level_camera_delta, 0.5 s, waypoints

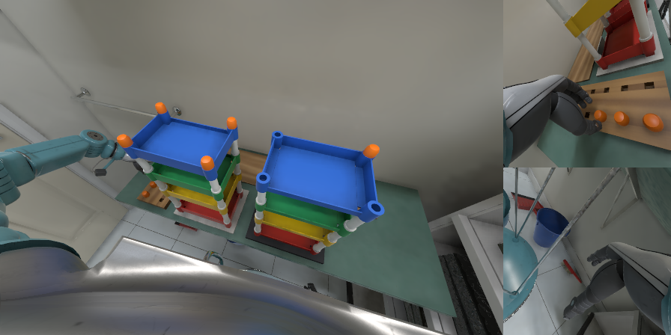R 239 859 -40, 5 100 3, -14 -2 99, 96, tips 15 -12 123, 21 106 124, 4 106 125. L -402 572 412, 4 100 2, -92 5 -39, 41, tips 16 -19 125, 22 -74 126, 4 -74 125. Base. Head 14 53. Camera 1459, 0 80 60, 100 0 0

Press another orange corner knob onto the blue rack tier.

R500500500t500500500i500500500 L502521499500500500482t500489500i499512500m500511500 B500500500 E500500
